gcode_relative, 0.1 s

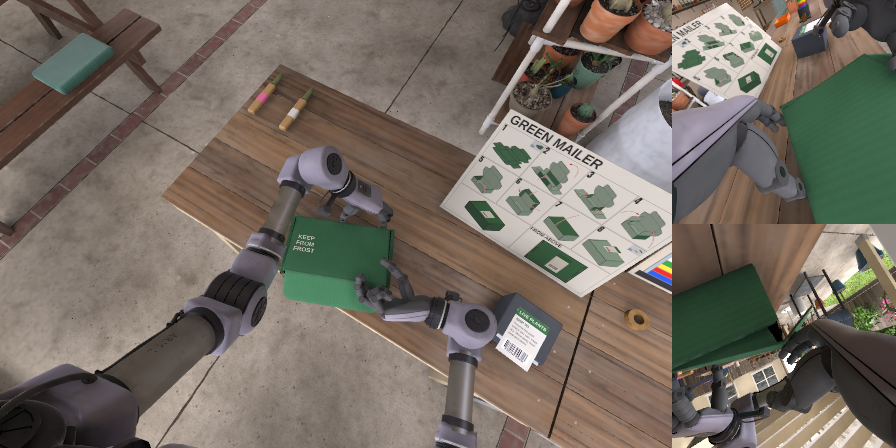R 380 -16 139, 57 80 17, -63 56 -53, 51, tips 15 14 124, 23 80 125, 5 80 125, -11 40 66, -27 38 60. L 516 39 69, -14 -2 -99, -24 97 1, 89, tips 15 5 124, 25 -98 125, 5 -99 126, -11 -40 66, -27 -38 59. Base. Camera 213 17 811, 35 11 -93, 31 -95 0

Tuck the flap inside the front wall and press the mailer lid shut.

T1 G91 G1 X-0.2 Y-0.5 Z-0.5 A0.1 B-0.2 C-0.2 S49.0
T1 M100 (thumb) 0.0 -1.3 0.5
T1 M100 (ring) 0.0 -1.0 -0.3
T2 G91 G1 X0.0 Y0.0 Z0.0 A0.0 B0.0 C0.0 S89.0
